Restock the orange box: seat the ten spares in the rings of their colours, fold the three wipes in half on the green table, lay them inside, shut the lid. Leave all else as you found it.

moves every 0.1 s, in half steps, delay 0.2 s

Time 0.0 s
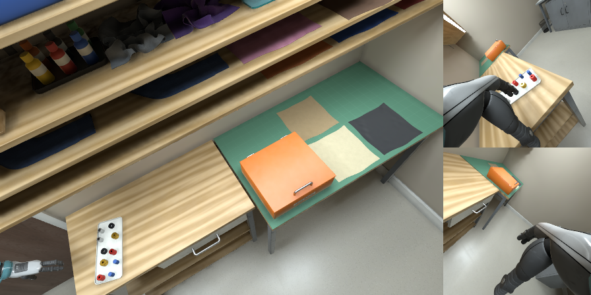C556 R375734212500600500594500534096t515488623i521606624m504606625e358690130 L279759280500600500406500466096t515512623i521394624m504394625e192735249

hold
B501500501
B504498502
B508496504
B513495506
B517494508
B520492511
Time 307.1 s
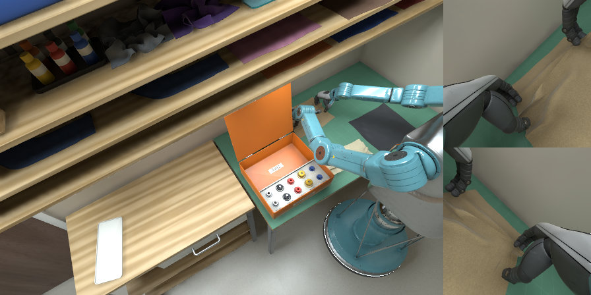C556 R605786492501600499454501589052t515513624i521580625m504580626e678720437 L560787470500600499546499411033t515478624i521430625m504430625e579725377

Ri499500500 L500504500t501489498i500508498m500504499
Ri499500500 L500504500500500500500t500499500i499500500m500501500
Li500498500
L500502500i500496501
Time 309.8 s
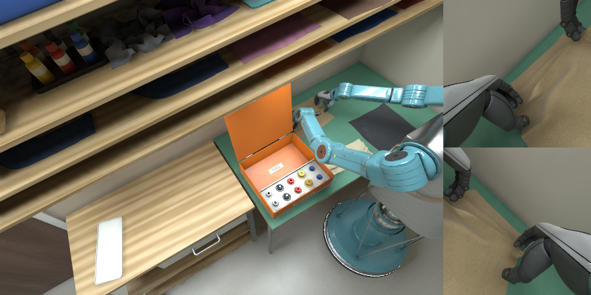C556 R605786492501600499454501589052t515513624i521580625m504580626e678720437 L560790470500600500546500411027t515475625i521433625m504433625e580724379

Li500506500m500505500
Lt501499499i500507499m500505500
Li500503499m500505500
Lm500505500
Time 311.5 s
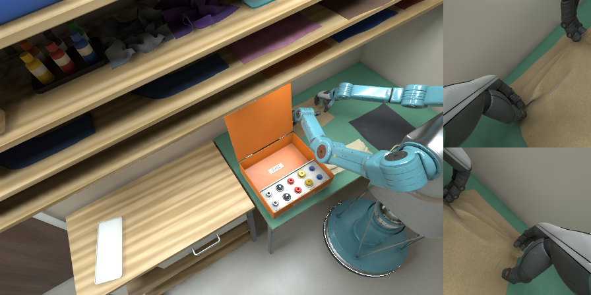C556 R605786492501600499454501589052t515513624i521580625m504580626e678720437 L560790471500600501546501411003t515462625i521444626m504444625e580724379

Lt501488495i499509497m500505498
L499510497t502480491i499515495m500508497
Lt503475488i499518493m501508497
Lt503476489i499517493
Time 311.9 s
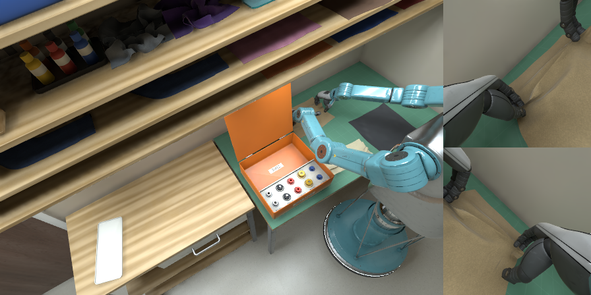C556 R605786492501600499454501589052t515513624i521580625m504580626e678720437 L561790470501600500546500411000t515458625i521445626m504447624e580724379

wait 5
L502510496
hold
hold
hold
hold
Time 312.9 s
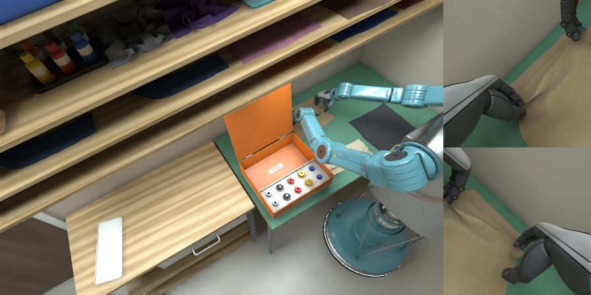C556 R605786492501600499454501589052t515513624i521580625m504580626e678720437 L560790470500600500546500411000t516459625i523446626m505449624e580724379

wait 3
R498502504t500504500i500496500m500496500
R497504505t500505500i500495500m500495500
R497504505t500505500i500495500m500495500
R497502505t500504500i500495500m500494500
R496504507t500504500i500495500m500494500
R496504507502502501500t500504500i500495500m500494500
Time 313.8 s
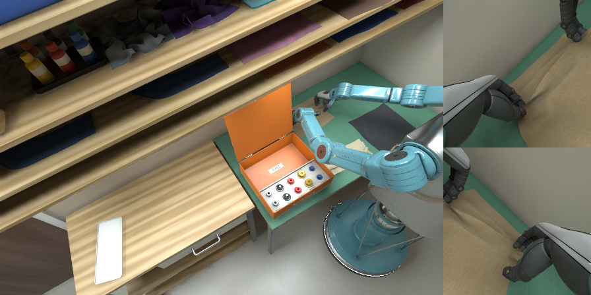C556 R604786493501600499454501589043t515518624i521576625m504576626e677719437 L560790470500600500546500411000t516459625i523446626m505449624e580724379

R496504505t500504500i500495500m500494500
R497504505t500504500i500495500m500494500e493488505
R496504507t500505500i500495500m500494500e492486507
R498504508t500505500i500495500m500494500e493488505
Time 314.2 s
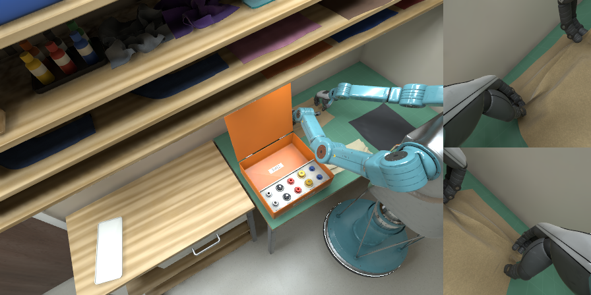C556 R603787494500600500455500589030t515523624i521568625m504568626e675717437 L560790470500600500546500411000t516459625i523446626m505449624e580724379

R496504505t500505500i500495500m500494499e490490502
R497502505t500505500i500495500m500494499e490488502
R497502505t500505500i500495500m500494500e488488501
R497504505t500505500i500495500m500495500
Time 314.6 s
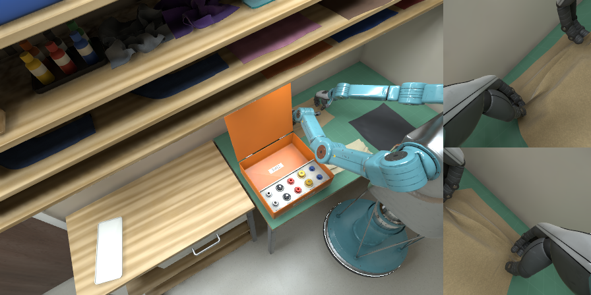C556 R603788495500600500455500589018t515528625i521562625m504561625e673715437 L560790470500600500546500411000t516459625i523446626m505449624e580724379

Rt500505500i500495500m500495500
Rt500505500i500495500m500494500
Rt500505500i500495500m500494500
Rt500506500i500494500m500494500
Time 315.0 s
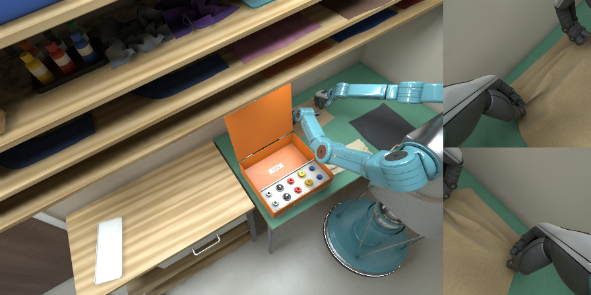C556 R603788496500600500455500589007t515533625i521556626m504555626e671713437 L560790470500600500546500411000t516459625i523446626m505449624e580724379

Rt500506500i500494499m500495499
Rt499506500i500495499
Rt499508499
Rt500509499
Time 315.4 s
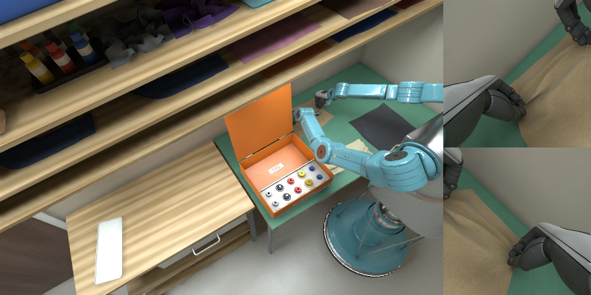C556 R603788496500600500455500589000t516538625i521550626m504550626e671714437 L560790470500600500546500411000t516459625i523446626m505449624e580724379

Rt500509497i500496499m500495498
Rt501518493i499490496m501492496
Rt502528488i498483492m501489494
Rt503531488i497484492m501489494
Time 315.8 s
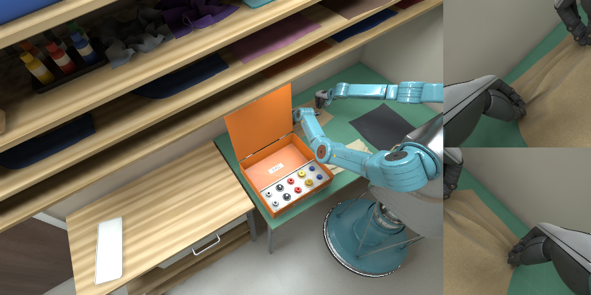C556 R603788496500600500455500589000t515540626i522549625m504550627e671714437 L560790470500600500546500411000t516459625i523446626m505449624e580724379

hold
hold
hold
hold
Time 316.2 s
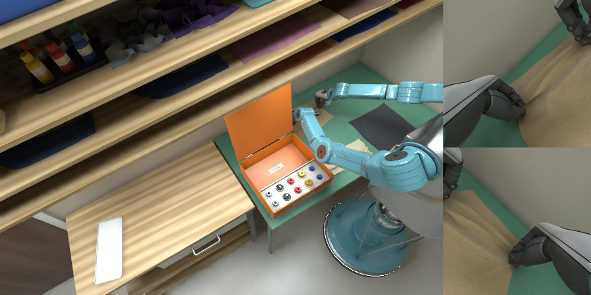C556 R603788496500600500455500589000t514542626i522547625m502549626e671714437 L560790470500600500546500411000t516459625i523446626m505449624e580724379

hold
R500498500 L502506496
R500494500 L502502496
R501488498e520502514 L502498496
R501484494e524500519 L501492498
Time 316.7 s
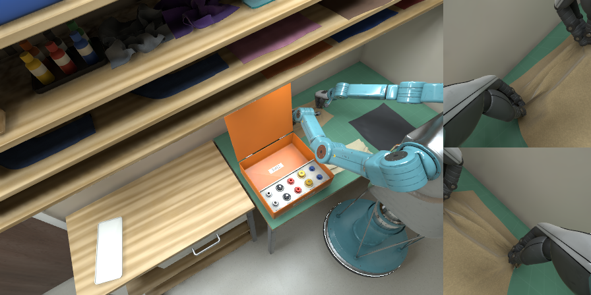C556 R602788496500600500455500589000t514542626i522547625m502549627e671714437 L560790470500600500546500411000t516459625i523446626m505449624e580724379

R503484495500498500500e523500516 L500486500
R503484495 L500482500
R503484495 L501484498
R501484494 L501486498
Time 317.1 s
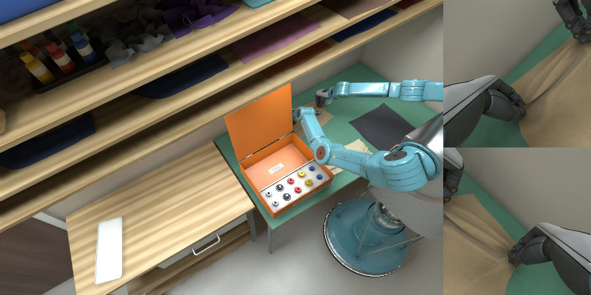C556 R603785495500600500455500589000t514542626i522547625m502549627e675714440 L561789470500600500546500411000t516458625i523446626m505449624e579725378

R501484494 L500486500
R500488496 L500488500
R501492498 L500490500
R501494498 L500494500
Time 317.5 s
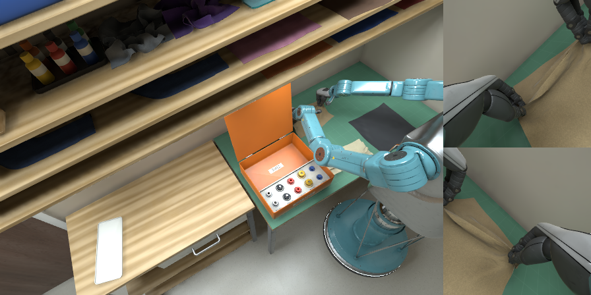C556 R603781494500600500454500589000t514542626i522547625m502549627e679715442 L561786470501600500546499411000t516459625i523446626m505449624e578725377

hold
hold
R500500500
hold
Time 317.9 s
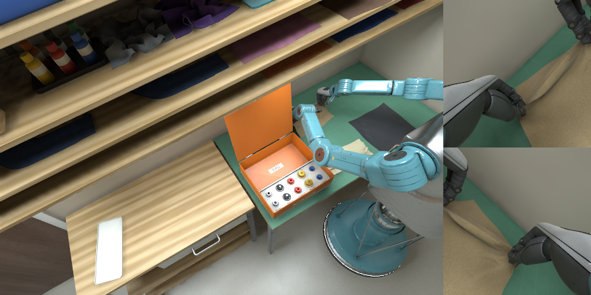C556 R603780493500600500454500589000t514542626i522547625m502549627e680715443 L561784470501600500546499411000t516458625i523446626m505449624e578725376

hold
R500494500 L500494500
R500488500 L500486500
R501480498 L500478500499500502500
R503476499 L501472503
R503474499 L503468504
R503474499 L501468503
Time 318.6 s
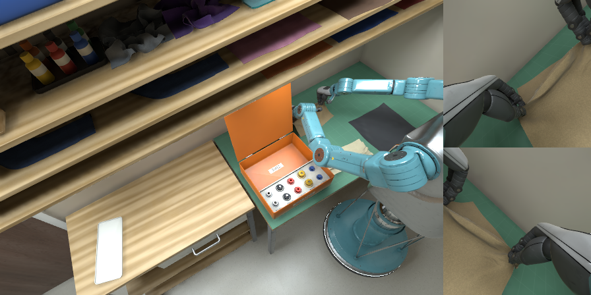C556 R603777493500600500454500589000t514542626i522547625m502549627e682714444 L561781470500600499546500411000t516459625i523446626m505449624e577725376

R503474499 L502470501
R502474501 L501468503
R500474500502500501500 L502468501502500501500
R500472500504500502500 L500470500
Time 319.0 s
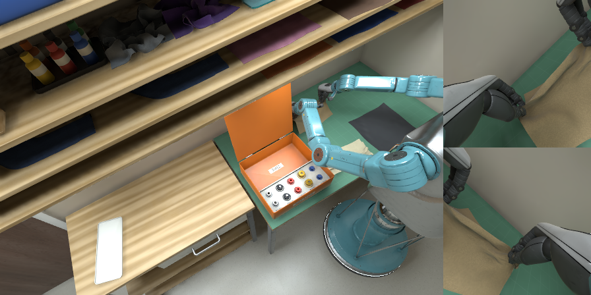C556 R604771493500600500454500589000t514542626i522547625m502549627e684713446 L561774470500600499546500411000t516459625i523446626m505449624e576725376

R502472501504500502500 L502470501504500502500
R504472502504500502500 L501468503504500502500
R504474502504500502500 L504470502504500502500
R502474501504500502500 L502470501505500503500
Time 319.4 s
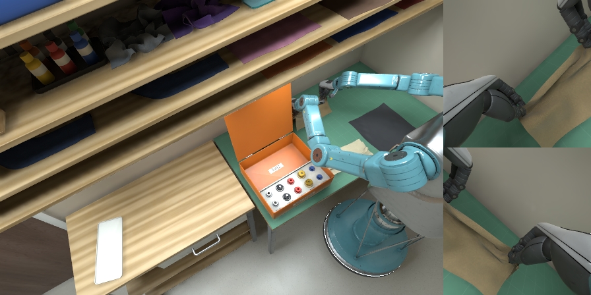C556 R604766493499600502454497589000t514542626i522547625m502549627e686713447 L561767471499600502546502411000t516458625i523446626m505449624e575724375

R502474501505500503500 L502470501505500503500
R502474501 L502470501504500502500
R502478501504498502500 L504472502504500502500
R502480501 L502476501504500502500
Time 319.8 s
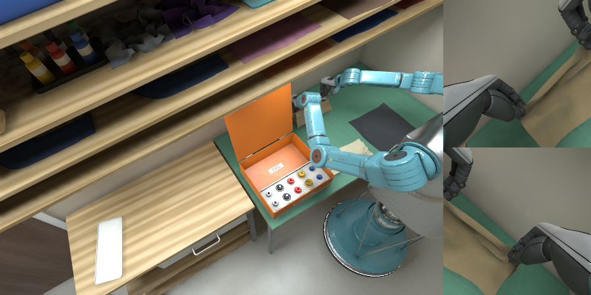C556 R604761494498600505454494589000t514542626i522547625m502549627e688712448 L562762471497600505546505411000t516458625i523446626m505449624e574725375

R502486501502500501500 L502482501
R500490500501500503500 L499488502502498501500
R500496500
L500498500
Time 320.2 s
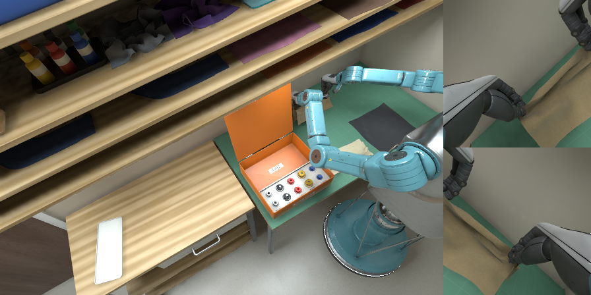C556 R605756494496600507454492588000t514542626i522547625m502549627e689711449 L562756471496600507546508411000t516458625i523446626m505449624e574724375

R500500500
hold
hold
hold
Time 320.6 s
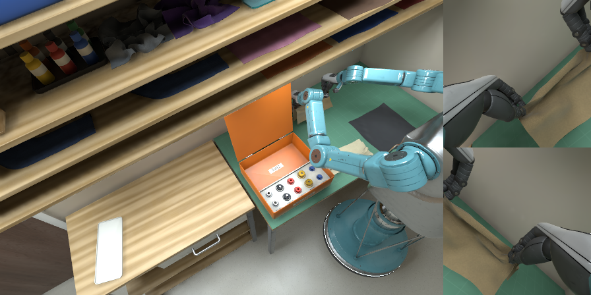C556 R605756494496600507454491588000t514542626i522547625m502549627e690711449 L562756472496600507546509412000t516458625i523446626m505449624e574724375

hold
hold
hold
hold
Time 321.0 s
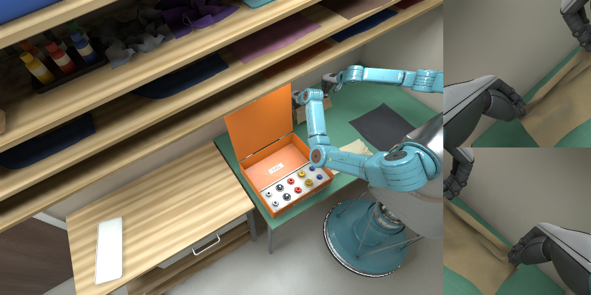C556 R605756494496600507454491588000t514542626i522547625m502549627e690711449 L562756472496600507546509412000t516458625i523446626m505449624e574724375

hold
R500500500502500501500 L500500500502500501500
R500500504505500503500 L503500504505500503500
R503500508511500505500 L503502508510500507500
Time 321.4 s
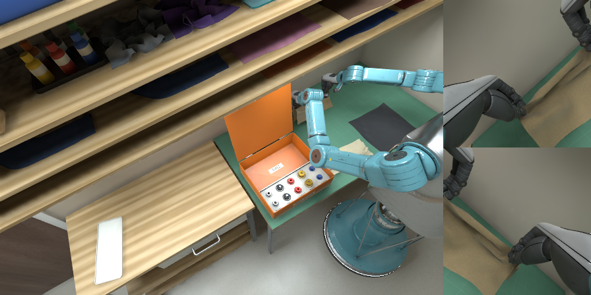C556 R605756494495600508454491588000t514542626i522547625m502549627e690712449 L562756472496600508546509412000t516458625i523446626m505449624e574724375

R505500512518500509500e521508502 L505502512517502511500
R506502514523500511500e524512501 L505502513523502511500
R505504512525500512500 L505504512525500512500
R505506507525500512500 L505504507525500512500
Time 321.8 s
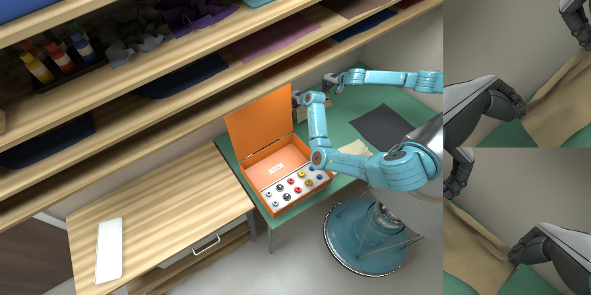C556 R605756496491598517454481587000t514542626i522547625m502549627e692713449 L563756474490598517545519413000t516458625i523446626m505449624e575726373

R504506502525500512500 L505506503525500512500
R504512497525500512500 L502512496525500512500
R503522495525500512500 L503522495525500512500e513526464
R505530494524500514500 L504530493524500514500e519528465
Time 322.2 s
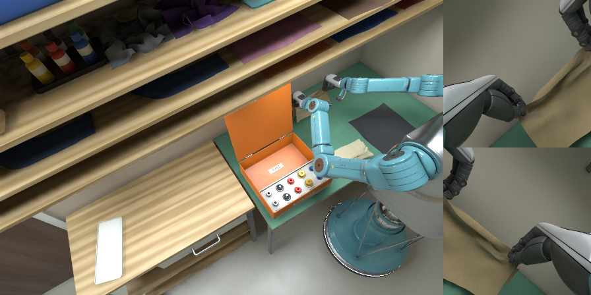C556 R606757498481591537457459581000t514542626i522547625m501549627e698719447 L563757476481591536542541419000t516458624i523445626m505449624e577733366

R504534491524500514500 L504536491526500515500e530530466
R507536490525500512500 L508538488525500512500
R508536484520500510500 L511536483518500509500
R511534478511500505500 L512534479510500507500
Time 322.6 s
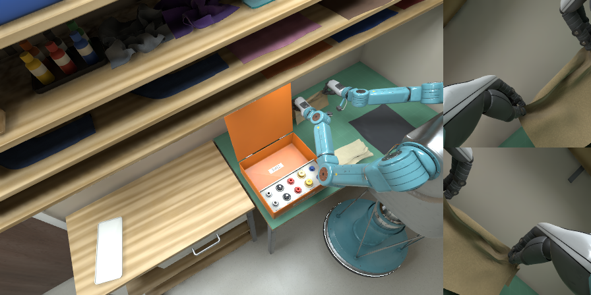C556 R606763497474583550462444573000t514542626i522547625m501549627e700724443 L564763475473582550538557427000t516458624i523445626m505449624e581737360

R511526477505500503500 L512526479507500504500e516514477
R512520479504500502500 L512520479504500502500e504510478
R510514485 L506514483e497506483
R507510490502500501500 L506510487502500501500e496502489
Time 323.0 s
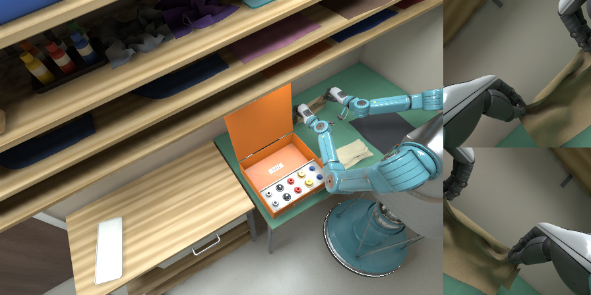C556 R609769493471577556464437568000t514542626i522547625m501549627e702729438 L566769471470577556535564432000t516458624i523445626m505448624e587742355

R504506495
L501502498
R501500498
hold
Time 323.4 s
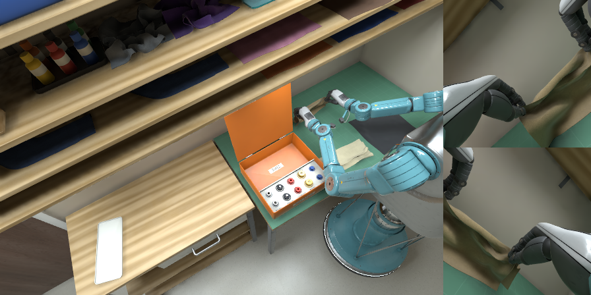C556 R610771491470576557464436568000t514542626i522547625m501549627e703730436 L567771469470576557535565432000t516458624i523445626m505448624e587742352

R500500500
hold
R500496500 L500496500
R501490498 L503490499
R504482497 L504482497
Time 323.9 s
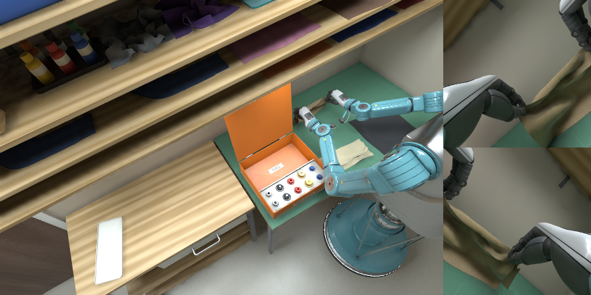C556 R610771491470577557464436568000t514542626i522547625m501549627e703731436 L567771469470576557535565432000t516458624i523445626m505448624e587742352

R507474495e513492511 L507474495
R510476489e517494511 L510474489498498499500
R513482482e518498504 L513482482
R514492476498502499500e519504498 L516492477498500499500
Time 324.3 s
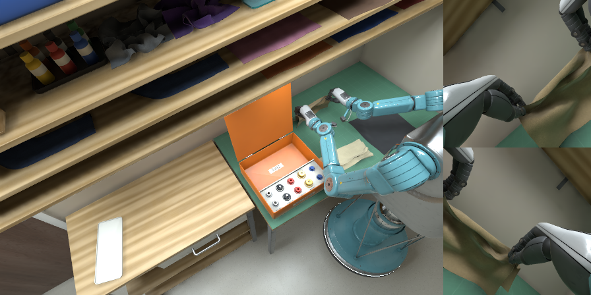C556 R611766490470577557464436568000t514542626i522547625m501549627e706729438 L568766467470577557535564432000t516458624i523445626m505448624e585742351

R515496474 L515496474e492504476
R516502472496500498500 L516500472498500499500e487502476
R515504474 L516504472496500498500
R515506474496500498500 L516506472496500498500
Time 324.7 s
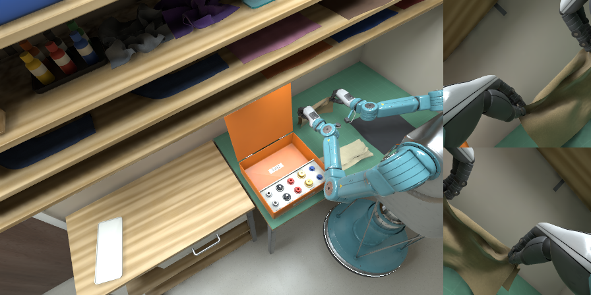C556 R614765484471578556464437569000t514542626i522547625m501549627e710730437 L572765462470577556536563431000t516458624i523445626m505448624e584743346

R515508474 L515508474496500498500
R513510478496500498500 L512510475
R512512479 L510510480498500499500
R508508484498500499500 L510510485498500499500
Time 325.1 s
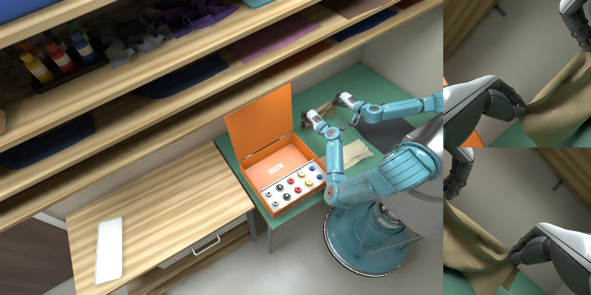C556 R618767479472579554463439570000t514542626i522547625m501549627e713732435 L575766456471579554537561430000t516458624i523445626m505448624e585744341

R505506489 L507508490
R504506493 L504506493
hold
L500500500
